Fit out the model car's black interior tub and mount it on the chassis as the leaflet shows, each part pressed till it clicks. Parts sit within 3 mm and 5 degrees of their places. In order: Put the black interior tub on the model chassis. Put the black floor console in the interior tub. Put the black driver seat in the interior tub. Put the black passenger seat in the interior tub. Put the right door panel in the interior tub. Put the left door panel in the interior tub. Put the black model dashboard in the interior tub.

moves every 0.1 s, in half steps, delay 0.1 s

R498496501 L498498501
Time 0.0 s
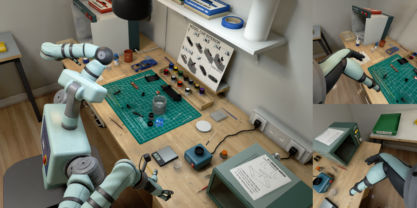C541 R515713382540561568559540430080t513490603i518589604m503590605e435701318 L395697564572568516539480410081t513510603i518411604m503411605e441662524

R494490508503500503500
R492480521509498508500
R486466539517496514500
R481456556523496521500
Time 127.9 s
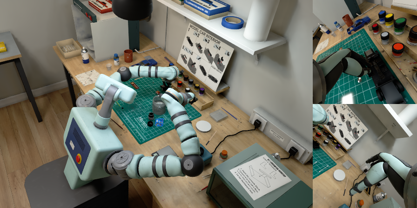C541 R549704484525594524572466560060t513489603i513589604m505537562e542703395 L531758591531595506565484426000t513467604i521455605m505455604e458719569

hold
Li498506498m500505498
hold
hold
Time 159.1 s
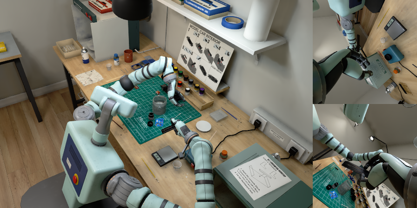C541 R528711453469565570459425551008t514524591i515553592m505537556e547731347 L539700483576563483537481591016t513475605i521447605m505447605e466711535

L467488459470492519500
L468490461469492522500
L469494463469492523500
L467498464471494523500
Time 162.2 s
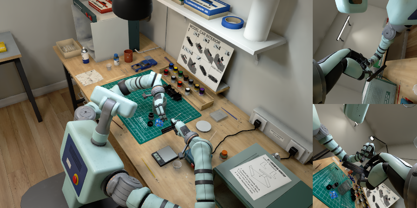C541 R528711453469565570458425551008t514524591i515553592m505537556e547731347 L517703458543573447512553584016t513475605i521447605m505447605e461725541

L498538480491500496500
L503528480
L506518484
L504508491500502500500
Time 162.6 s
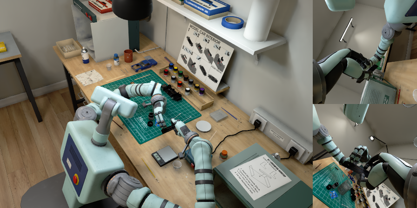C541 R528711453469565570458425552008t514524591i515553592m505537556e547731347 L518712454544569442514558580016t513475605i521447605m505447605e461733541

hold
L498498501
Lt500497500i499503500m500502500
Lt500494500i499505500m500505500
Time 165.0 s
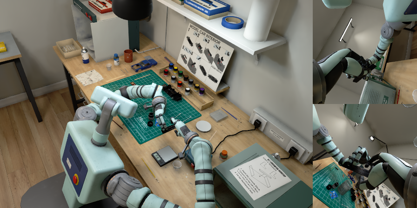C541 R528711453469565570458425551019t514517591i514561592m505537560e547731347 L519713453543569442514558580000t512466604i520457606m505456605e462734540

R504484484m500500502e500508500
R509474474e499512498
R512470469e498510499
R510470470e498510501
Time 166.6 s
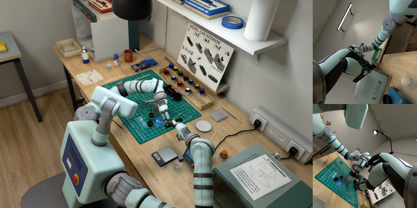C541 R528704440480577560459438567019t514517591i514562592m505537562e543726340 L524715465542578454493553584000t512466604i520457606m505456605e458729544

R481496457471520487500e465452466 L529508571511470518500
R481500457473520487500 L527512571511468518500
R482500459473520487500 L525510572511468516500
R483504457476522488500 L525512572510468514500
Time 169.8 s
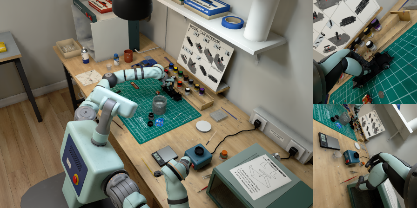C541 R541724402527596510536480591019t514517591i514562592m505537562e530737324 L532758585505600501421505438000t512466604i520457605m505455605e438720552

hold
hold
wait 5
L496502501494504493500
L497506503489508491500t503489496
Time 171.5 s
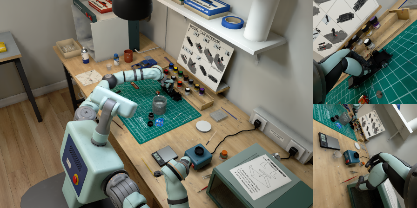C541 R541724402527596510536480591019t514517591i514562592m505537562e530737324 L532762586507600498420504441000t513466604i520457605m505455605e438723553

L499510496
L497506497
L498502499
L500500500
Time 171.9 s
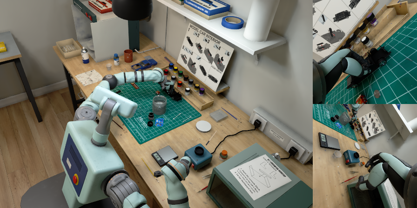C541 R541724402527596510536480591019t514517591i514562592m505537562e530737324 L532765585505600501419505441000t513466604i520457605m505455605e438723553

L502498501
L502498501
L500498500
L498500501
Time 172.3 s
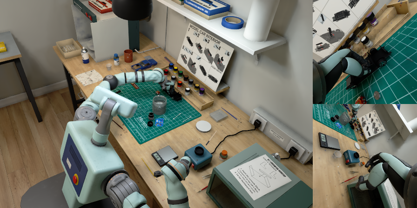C541 R541724402527596510536480591019t514517591i514562592m505537562e530737324 L533766586505600501419505441000t513466604i520457606m505456605e439724552

L498500499
L497500497
hold
hold
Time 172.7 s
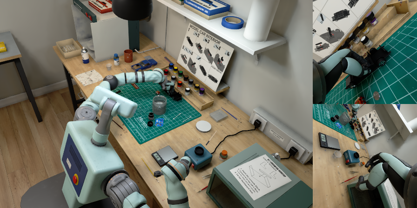C541 R541724402527596510536480591019t514517591i514562592m505537562e530737324 L533767586505600501419505441000t513466604i520457606m505456605e439724552

Lt501489496
hold
Lt502487495i498508496m500505497
L498502499t503479490i497512494m499509495
L498510499t504475487i496514493m499511494
L498514499t504474487
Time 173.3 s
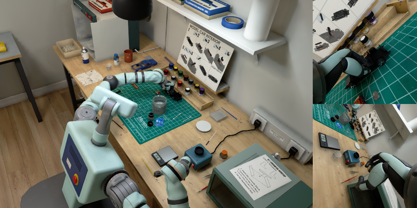C541 R541724402527596510536480591019t514517591i514562592m505537562e530737324 L533767586505600501420505441000t513466604i522458605m504456604e439724553

L498518499
Lt504475488m502511494
hold
L497506503
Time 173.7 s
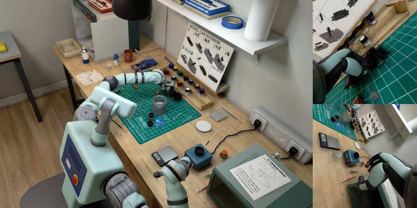C541 R540724402527596510536480591019t514517591i514562592m505537562e530737324 L533768585506600501419506441000t512465604i519457605m504456604e439725552

L499494502
L498490501
L498490499
L498488499
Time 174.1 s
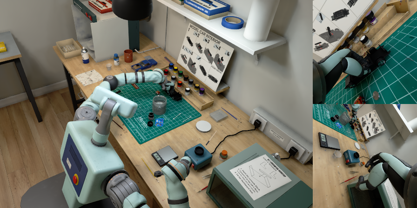C541 R541724403527596510536480591019t514517591i514562592m505537562e530737324 L533767586505600501419505441000t513465604i519457605m506456604e439725552

L498486499
hold
hold
L498498499
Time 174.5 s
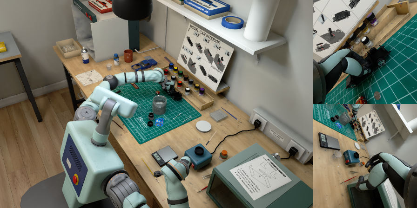C541 R540724402527596510536480591019t514517591i514562592m505537562e530737324 L533765586505600501419505441000t513465604i519457605m506456605e439724552

hold
Lt503475487i497513494
hold
hold
L498502499
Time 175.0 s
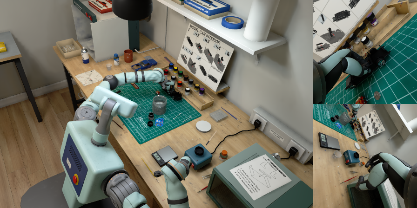C541 R541724402527596510536480591019t514517591i514562592m505537562e530737324 L533766586505600501419505441000t513465604i519457605m506456605e439724552

L498506499t502481491i498511495m498509495
Lt501493498i500504499m499503499
Lt500501500i500499500m500499500
Lt500501500m501499500
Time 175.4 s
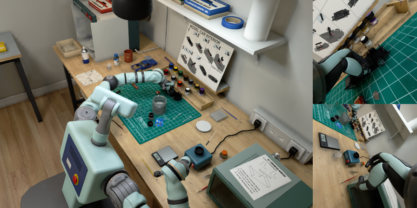C541 R541724402527596510536480591019t514517591i514562592m505537562e530737324 L532767586505600501419505441000t513465604i519456606m506456605e439725553

Lt500501500i500498500m501498500
Lt500501500i500498500m500498500
Lt500505500i499493500m500494500
Lt500506500i500494500
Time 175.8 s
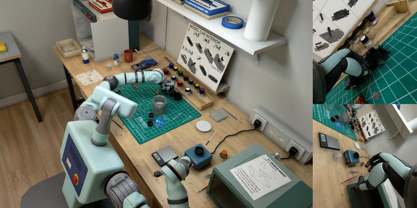C541 R541724402527596510536480591019t514517591i514562592m505537562e530737324 L533767586505600501419505441001t512468605i519454606m507454605e439725553

Lm499496500
Lm499498500
hold
hold
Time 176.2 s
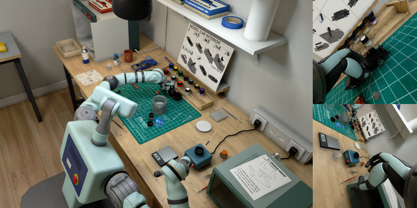C541 R541724402527596510536480591019t514517591i514562592m505537562e530737324 L533767586505600501419505441013t512473604i519448606m506448605e439725553

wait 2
L498494499
L498480499
L498466499
L498458499
L498460499
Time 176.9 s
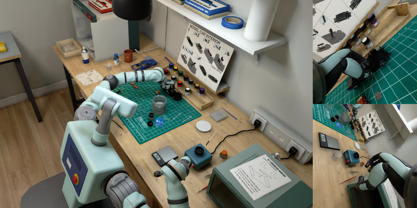C541 R541724402527596510536480591019t514517591i514562592m505537562e530737324 L533763586505600501419505441013t512473604i519448606m506448605e439723552

L498474499e507486496
hold
hold
hold
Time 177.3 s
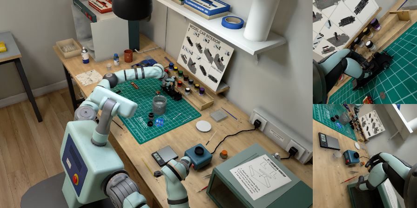C541 R541724402527596510536480591019t514517591i514562592m505537562e530737324 L533758586505600501419505441013t512473604i519448606m506448605e439720552

R497496497 B500500501
R495496491499502498500 L498496499 B500499505
R495498483500504500500 B499499510
R496498478500506500500 B499498514
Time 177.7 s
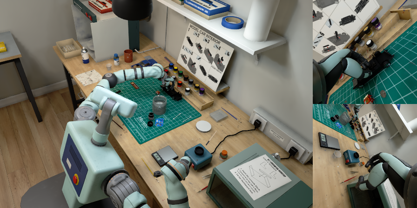C541 R541724402528596510536480591019t514517591i514562592m505537562e530737325 L531758587505600501420505440013t512473604i519448606m506448605e438720552

R493496475500508500500 B499498517
R495496474500508500500 B499498518
R495498476500506500500 B499498517
R494496481500504500500 B499498514
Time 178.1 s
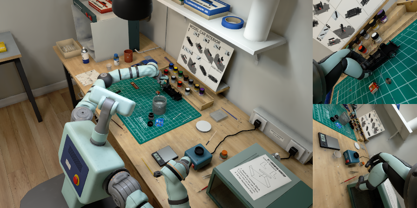C541 R541724402527596511536479591019t514517591i514562592m505537562e532740327 L522758591505600501423505436013t512473604i519448606m506448605e432720552

R496496487500504500500 B499498509
hold
R498498494 B500500502
R498498492500502500500 B499501504
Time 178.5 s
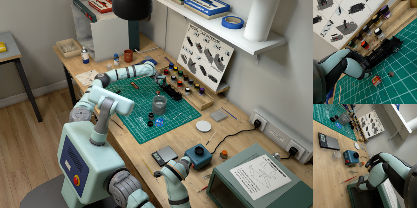C541 R541724402527596511536479591019t514517591i514562592m505537562e533741329 L518758593505600501425505434013t512473604i519448606m506448605e428720551

R499498490 B498500507
R498496486499504498500 B498500509
R501496481499506498500 B497500511
R502498479498506501500 B496500514
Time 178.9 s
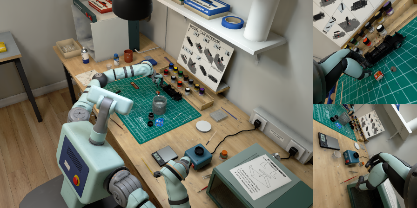C541 R540724402528595511536479591019t514517591i514562592m505537562e533742330 L513758595505600501426505433013t512473604i519448606m506448605e424720551

R504496476500506500500e495512497 B496500516
R503496474500508500500e495512497 B495500518
R504498472500508500500 B495501519
R501496468500508500500 B495501521
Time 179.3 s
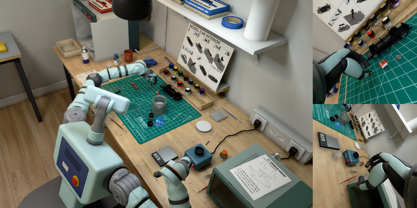C541 R541724402528596510537480591019t514517591i514562592m505537562e533744333 L502758598505600501430505429013t512473604i519448606m506448605e416720550

R503496468500510500500 B494500522
R503496468498510501500 B494500523
R504496463498510501500 B494500523
R505498465499508498500 B494500522
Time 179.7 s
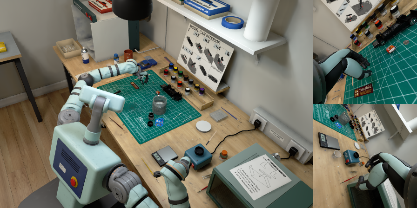C541 R540724402527596510537480591019t514517591i514562592m505537562e533746336 L486758602505600502435505424013t512473604i519448606m506448605e405720549

R505498467499508498500 B494500522
R503496468500510500500 B494500522
R502496470500508500500 B495500520
R502496472500508500500 B495501518
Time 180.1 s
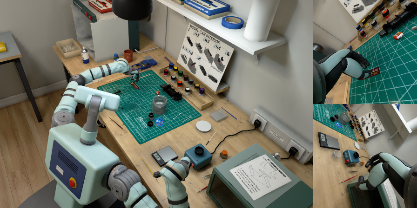C541 R540724402528596511537479591019t514517591i514562592m505537562e532748338 L471758605505600502440505420013t512473604i519448606m506448605e393720546

R504498476498508501500 B495501517
R502498479498506501500 B496500515
R503496480500504500500e498506501 B497500513
R504498484500504500500 B497500511
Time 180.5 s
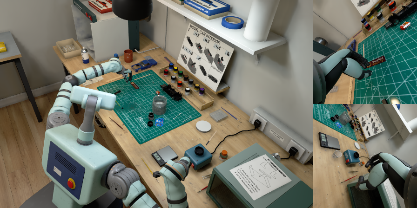C541 R540724402527596510537480591019t514517591i514562592m505537562e530749340 L460758606505600502444505417013t512473604i519448606m506448605e384720543

R501498487500504500500 B498500508
B499500505
hold
R500498500 B500500501
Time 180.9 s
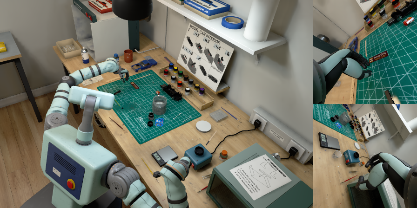C541 R540724402527596510537480591019t514517591i514562592m505537562e531750342 L455758606505600503446505416013t512473604i519448606m506448605e380720542

R501496496 B499500503
R499496490499502498500 B499500506
R497496484499504498500 B499500508
R498496480500506500500 B499500511
